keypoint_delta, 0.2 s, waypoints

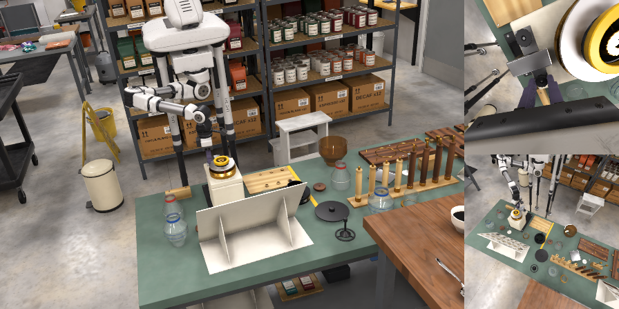R -213 911 1638, 0 100 1, 11 1 -99, 23. Base. Camera 1117, -6 48 88, 99 12 0

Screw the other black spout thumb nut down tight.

R500500500505500478495500523 B500500500
